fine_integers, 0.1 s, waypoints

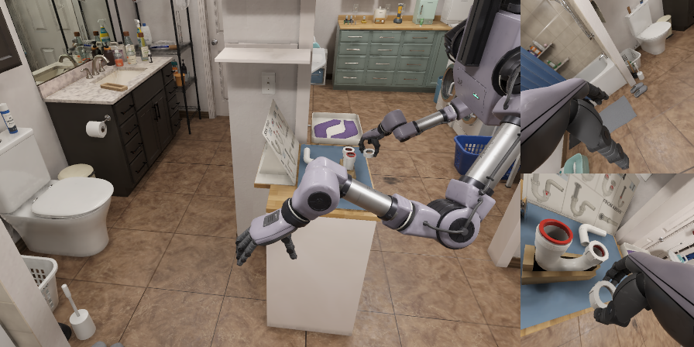R 221 -473 123, -10 -7 -99, 74 -67 -3, 47, tips 14 15 124, 23 78 125, 5 76 125, -12 42 56, -28 39 51. L 592 425 330, 0 0 -100, -100 0 0, 96, tips 15 12 123, 26 -105 124, 5 -106 125, -16 -106 122, -40 -102 103. Base. Camera 522 996 919, 12 -83 -54, -99 -14 -2
22092,-47347,12344,28453,12605,-1896,4658,1422,1525,12423,2329,7787,12528,500,7579,12539,-1171,4229,5649,-2756,3931,5126,59235,42465,33042,22205,-22207,3,9600,1504,1201,12308,2592,-10546,12443,500,-10622,12529,-1612,-10639,12166,-3973,-10206,10316,0,0,0

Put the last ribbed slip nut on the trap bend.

25644,-43828,17344,26944,14871,-1890,3214,1637,3609,12020,2232,6631,12344,500,6515,12208,-1160,4233,5642,-2733,3939,5119,59256,42478,32980,22213,-22209,-1,9600,1500,1195,12310,2592,-10540,12445,500,-10616,12531,-1612,-10641,12165,-3973,-10203,10318,4,0,-1
